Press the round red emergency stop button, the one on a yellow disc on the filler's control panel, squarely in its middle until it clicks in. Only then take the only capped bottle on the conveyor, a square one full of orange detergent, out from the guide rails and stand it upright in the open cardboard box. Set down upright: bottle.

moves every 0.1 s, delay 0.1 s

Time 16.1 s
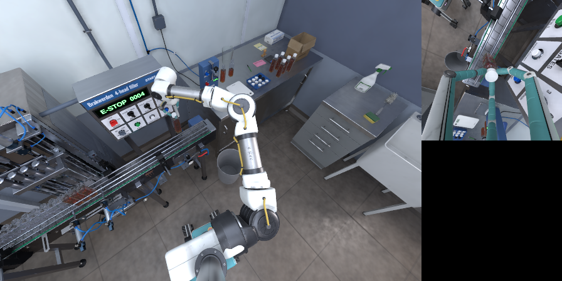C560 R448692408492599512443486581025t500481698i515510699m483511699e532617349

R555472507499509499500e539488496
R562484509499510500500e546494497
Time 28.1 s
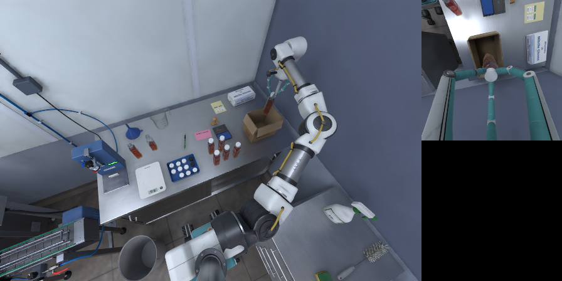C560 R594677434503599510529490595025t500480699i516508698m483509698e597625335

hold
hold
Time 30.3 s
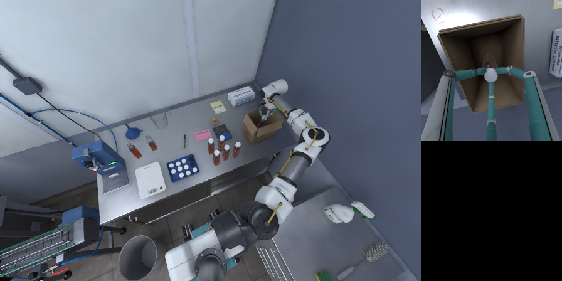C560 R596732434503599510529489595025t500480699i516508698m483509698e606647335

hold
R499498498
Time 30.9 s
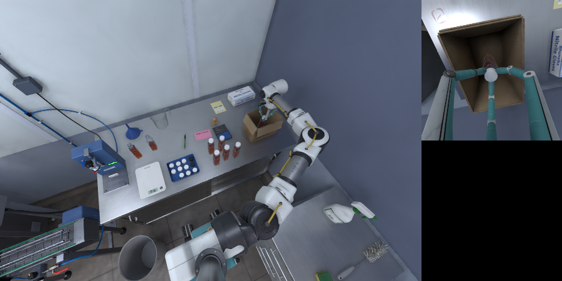C560 R596732434503599510529490595025t500480699i516508698m483509698e606647335

hold
R499498498
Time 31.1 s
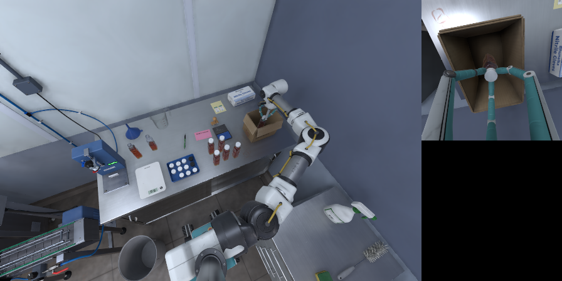C560 R596732434503599510529490595025t500479699i516508698m483509698e606647335

hold
Rt499521493i478485490m524482488
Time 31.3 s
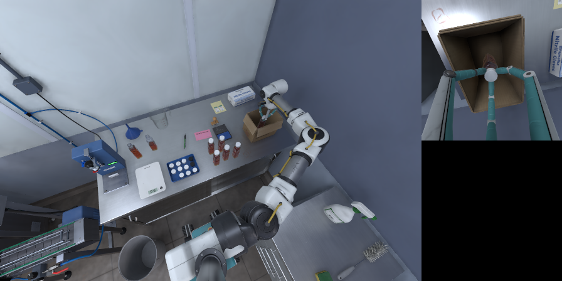C560 R596732434503599510529490595025t500479699i516508698m483509698e605647335

Rt500506499i493495498m507495498
Rt500499500i501500500m499500500
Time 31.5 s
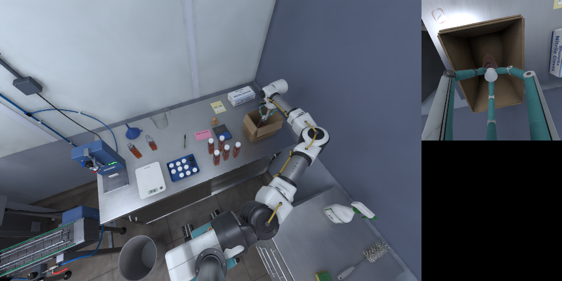C560 R596732434503599510529490595025t500479699i516508698m483509698e605647335

Rt500499500i501501500m499501500
Rt500499500i501501500m499501500
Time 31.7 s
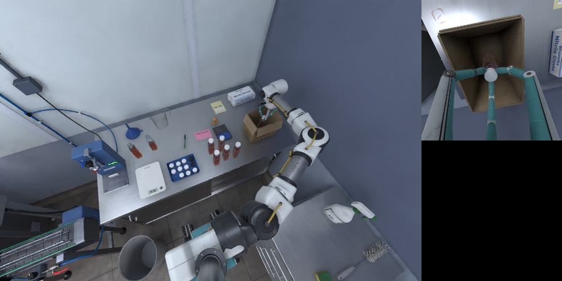C560 R596732434503599510529490595028t500478699i517508699m482510699e605647335

Rt500498500i502501500m499501500
Rt500494500i507504500m494503500
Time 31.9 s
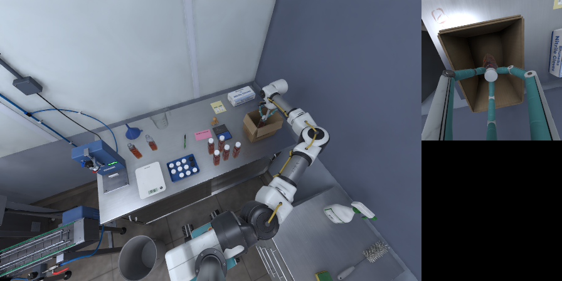C560 R596732434503599510529490595030t500477699i518509699m481511699e605647335

Rt500491500i510506500m492505500
hold
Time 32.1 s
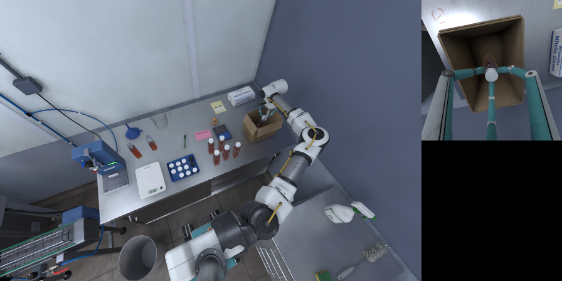C560 R596732434503599510529490595036t500474699i520511699m479512699e605647335

Rm496502500
R500497498
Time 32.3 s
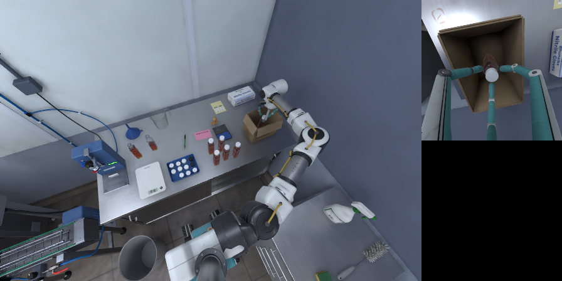C560 R596732434503599510529490595049t500468699i527515699m474515699e605647335

R500492497
R500485497
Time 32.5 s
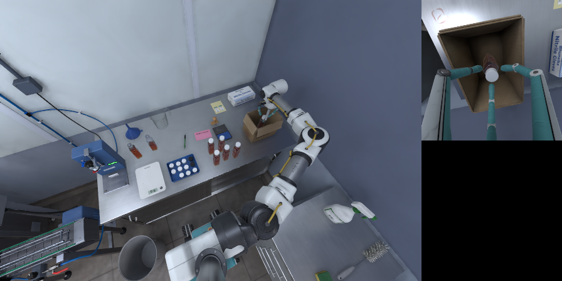C560 R596732434503599510529490595052t500467699i528515699m472516699e605647335

R499474497
R499464497
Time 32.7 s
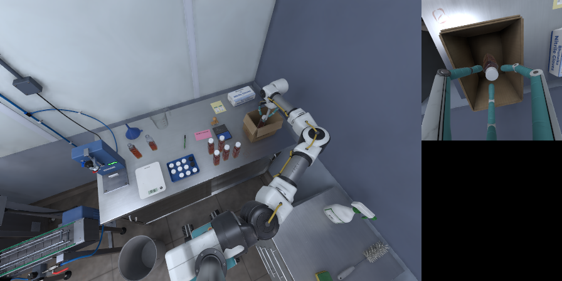C560 R596730434503599510529490595052t500467699i528515699m472516699e606647334

R498454495
R497449490
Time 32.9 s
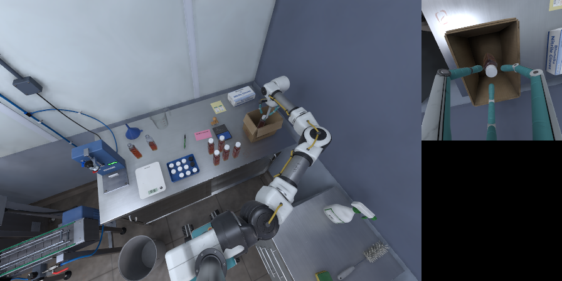C560 R596725434503599510529489595052t500467699i528515699m472516699e606646334

R494446484e505486492
R493448478
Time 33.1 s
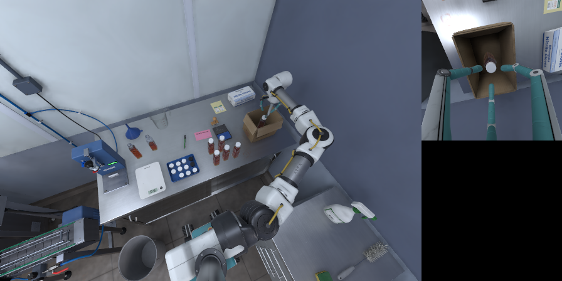C560 R596716433503599510529489595052t500467699i528516699m472516699e607644333

R492454475
R492463475
